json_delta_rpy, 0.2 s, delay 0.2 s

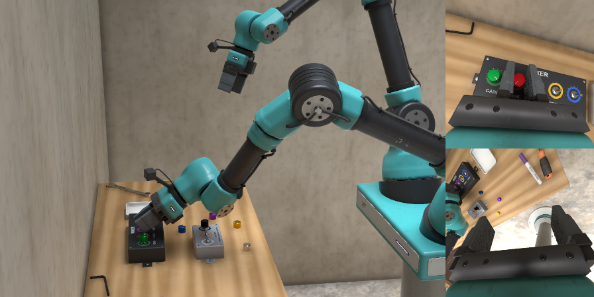R 522 -323 319, 36 9 -93, -45 -85 -26, 94. L 814 49 78, 83 3 -56, 4 -100 0, 19. Camera 893 1760 839, -16 -94 -32, -99 17 -1

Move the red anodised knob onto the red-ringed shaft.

{"left": {"position": {"x": 0.1, "y": 0.1, "z": -1.3}, "grip": 0.00}}
